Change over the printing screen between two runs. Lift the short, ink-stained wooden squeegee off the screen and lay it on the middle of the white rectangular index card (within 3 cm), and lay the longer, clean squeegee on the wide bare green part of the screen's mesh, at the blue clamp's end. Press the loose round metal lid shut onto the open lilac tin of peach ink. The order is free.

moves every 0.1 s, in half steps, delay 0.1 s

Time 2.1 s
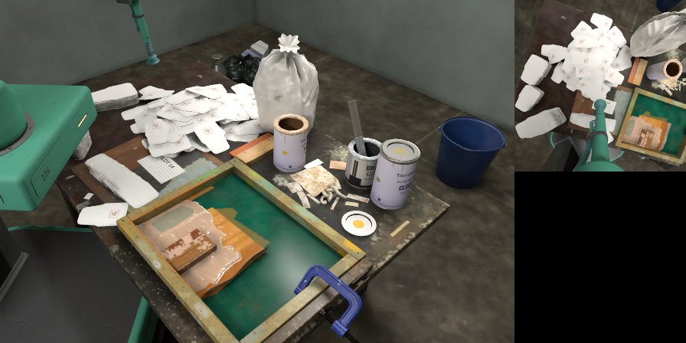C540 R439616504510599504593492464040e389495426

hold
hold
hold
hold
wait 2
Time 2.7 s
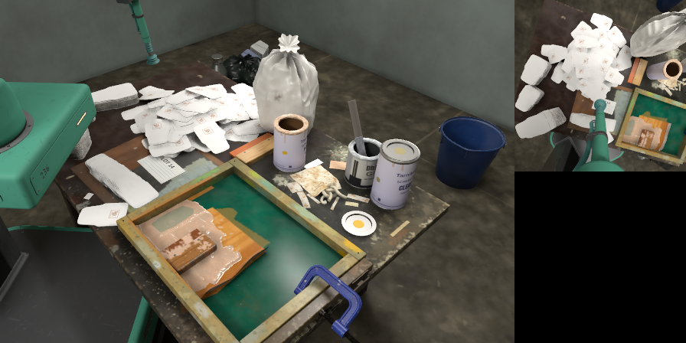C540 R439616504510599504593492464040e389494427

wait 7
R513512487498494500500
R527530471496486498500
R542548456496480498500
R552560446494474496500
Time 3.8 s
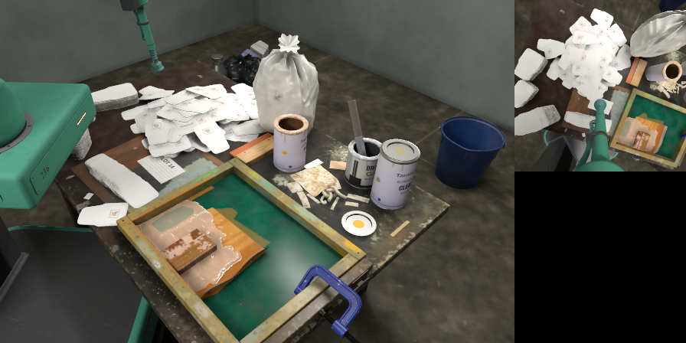C540 R444622498510599503596491473040e391496427

R557568440492472496500
R559568439492470496500
R557566432492470496500
R553562426492468496500
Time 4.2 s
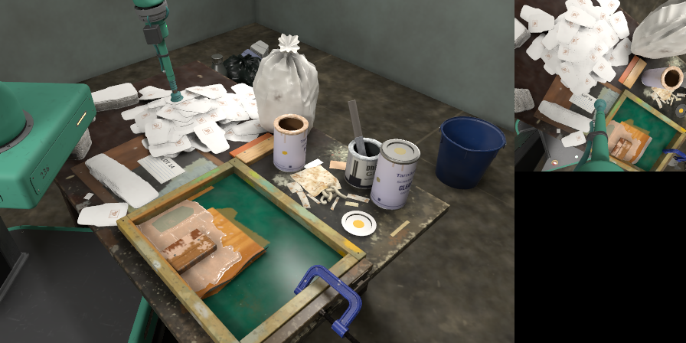C540 R458639483512599500599488499040e398500430

R548558420490468498500
R542552414490468498500
R534546407490468498500
R526540401492468500500
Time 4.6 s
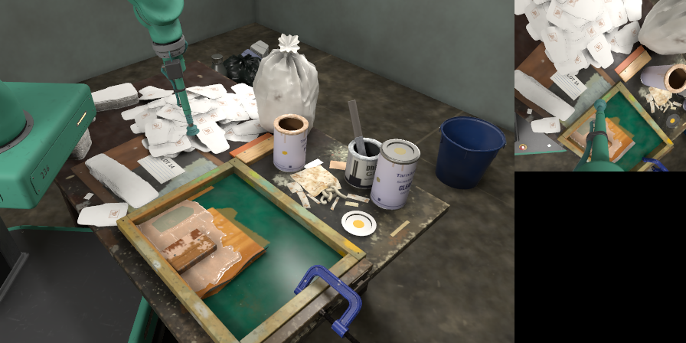C540 R466649466513599496597488521040e404503429

R519532395492468502500
R511524392490468502500
R505516392490470502500
R499510390490472504500
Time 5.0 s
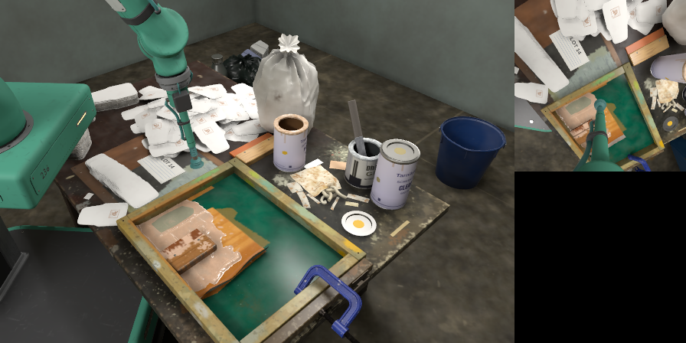C540 R468655443512599494590492544040e407502424

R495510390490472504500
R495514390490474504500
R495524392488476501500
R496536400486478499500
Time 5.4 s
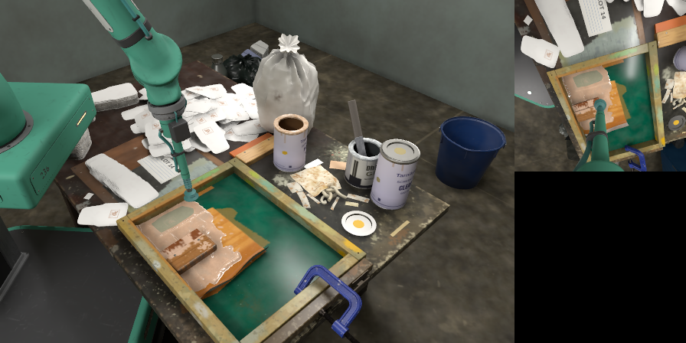C540 R467659419511599490579497561040e409502417

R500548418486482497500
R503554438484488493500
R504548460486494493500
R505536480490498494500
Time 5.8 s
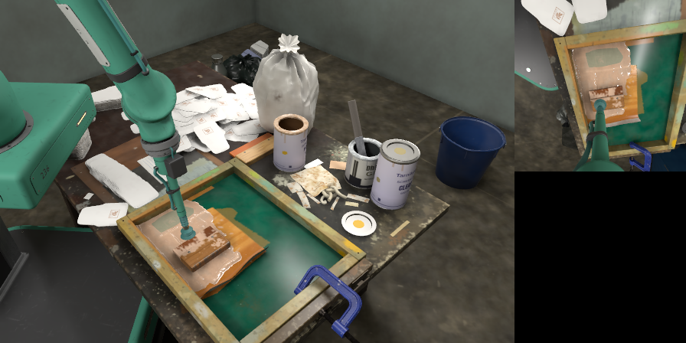C540 R467670405515597483573501568040e412510415

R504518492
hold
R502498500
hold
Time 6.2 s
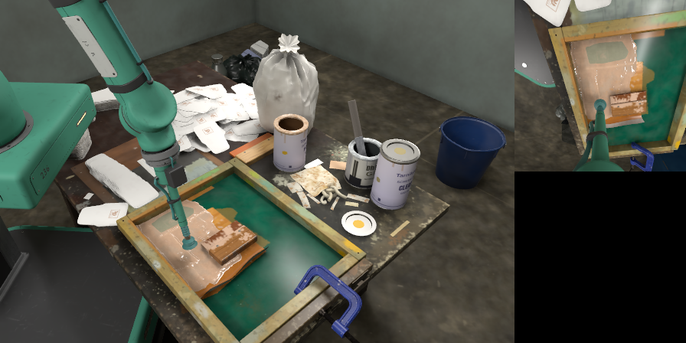C540 R467673404516597480573502568040e414512415

R502498502
R514488505
R532478511500500498500
R553476518
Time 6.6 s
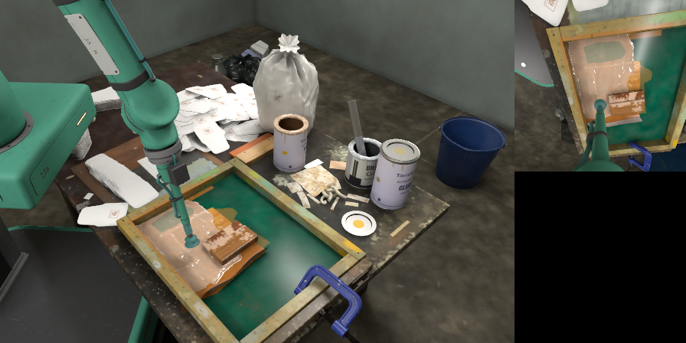C540 R471670405517597480573501568040e415510416

R569480523502500498500
R571496525
R561510523
R545516516502500498500
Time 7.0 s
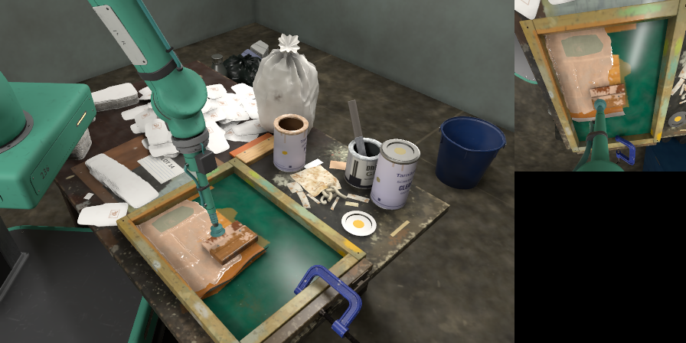C540 R485669410517597481573500568040e425512418

R530514509
R516506505
R506500502
hold
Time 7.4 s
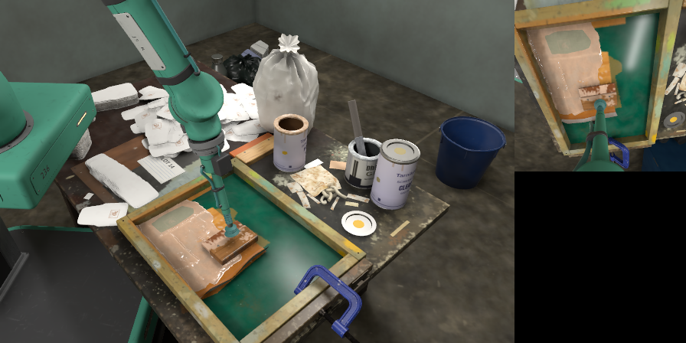C540 R489672412518597482573499568040e428514419

hold
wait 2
R498498498
hold
hold
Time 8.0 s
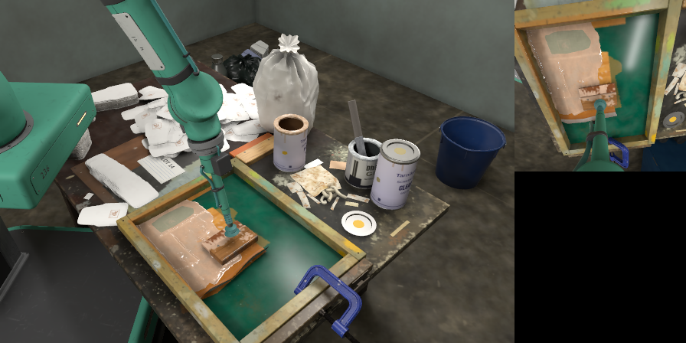C540 R489671411518597482573499568040e427514418

R500498500
hold
R500498500500500500460
R500502498
R500506498e508506502
R500508500e512506503
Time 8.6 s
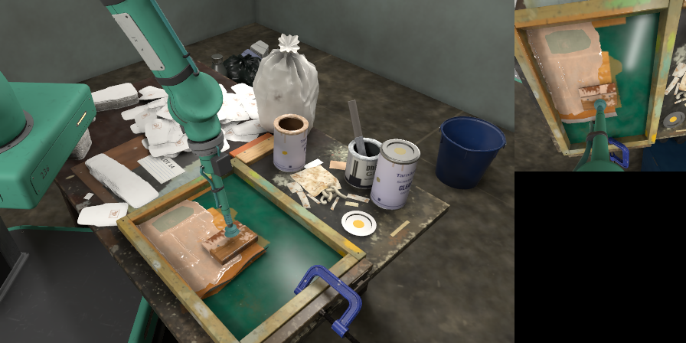C540 R489672411518597482573499568000e428515418

R500508500
R498510498
R500508498
R500508500
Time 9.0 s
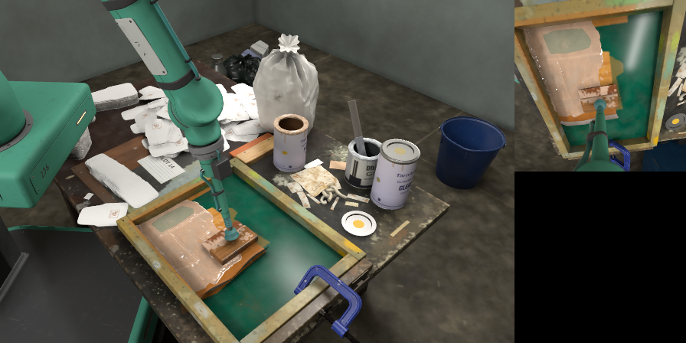C540 R489675411518597482573499568000e429516419

R498510500
R498510500
R500508500
R500508500
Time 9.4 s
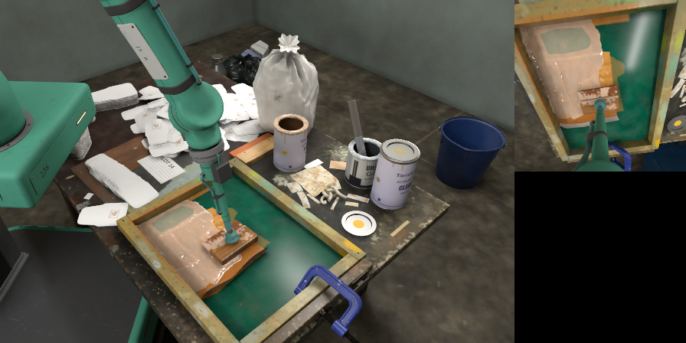C540 R489677411518597482573499568000e430518419

R500510498
R500510498
R498510500
R498510500
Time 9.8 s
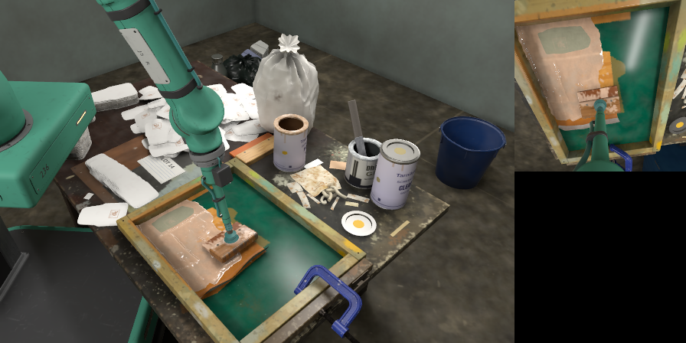C540 R489678411518597482573499568000e431519419

R500498500
hold
hold
hold
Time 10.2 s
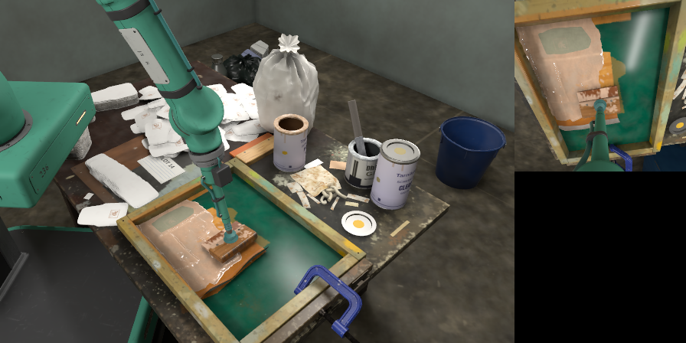C540 R489678411518597482573499568000e431519419

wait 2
R500478500
R500454500
R496430506500502500500
R487420515500502500500
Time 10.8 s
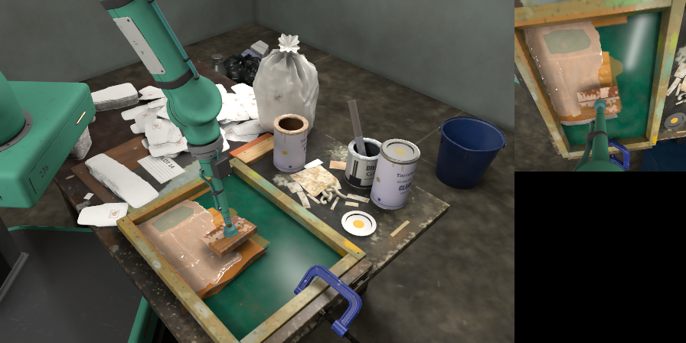C540 R488667412519597482573498568000e427512418

R470430541502502498500
R453454564506502498500
R443478578506500498500
R440492581508500498500
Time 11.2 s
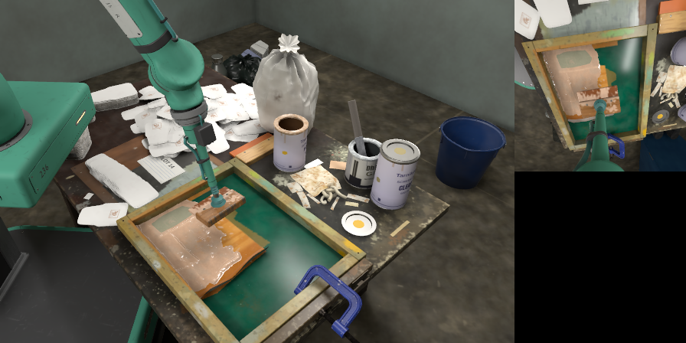C540 R478658426521597485574494567000e415503422

R440498583508500498500
R440500583508500498500
R438502583508500500500
R438502583508502502500
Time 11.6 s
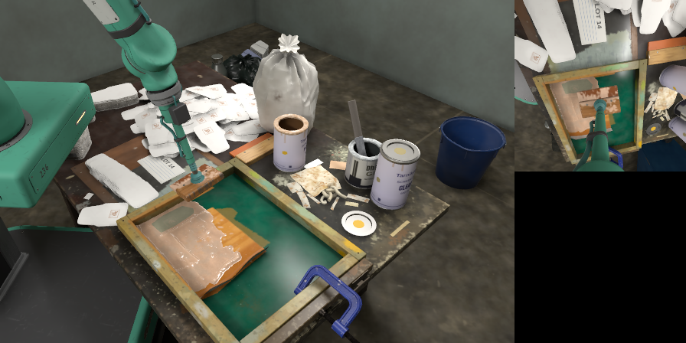C540 R466658442523597489574490567000e405503425

R440502585506502504500
R440502585506500506500
R440502583506500506500
R440504583504502506500
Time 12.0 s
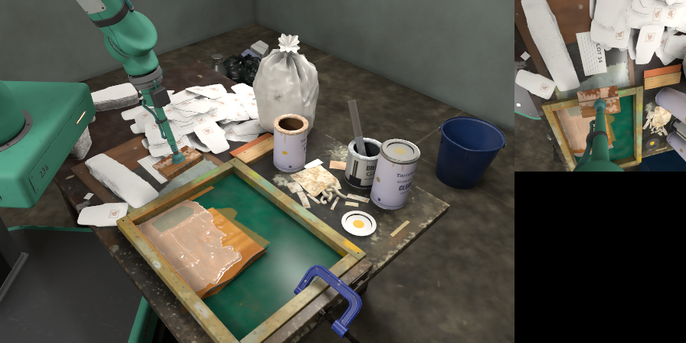C540 R452658463520598492575490566000e400503430

R442520580502502508500
R447538574502502510500
R464560552500502510500
R481572529498502510500
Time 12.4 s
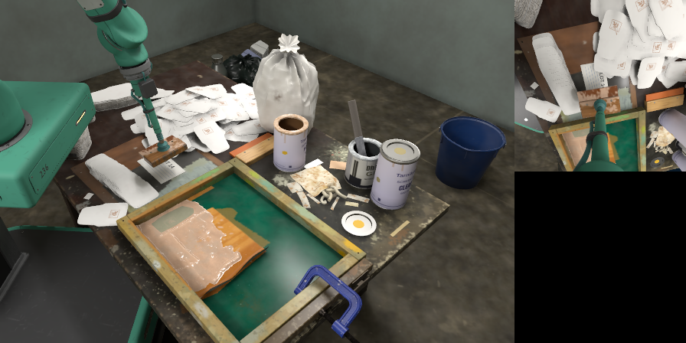C540 R442668477513599490576496565000e402509441

R493566512498502508500
R500552504498500504500
R502534500498500502500
R500520498
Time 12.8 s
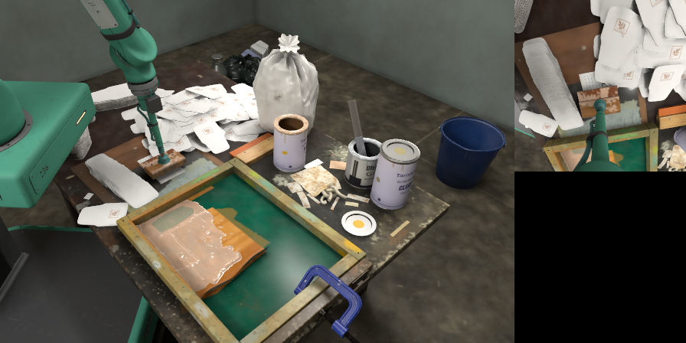C540 R442678478510599489577500564000e407518448

hold
hold
R502500500
hold
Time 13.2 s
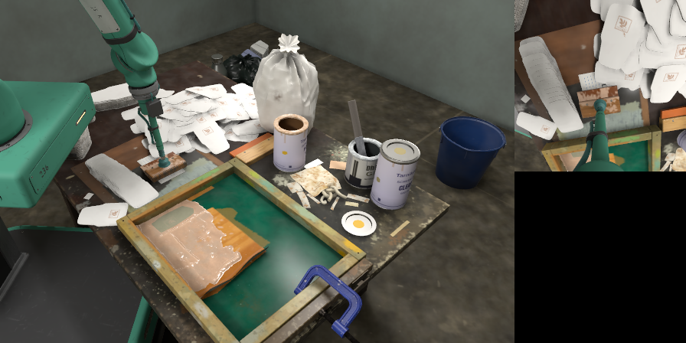C540 R442679478510599489577500564000e407519449

hold
R502500500500500500530
hold
hold
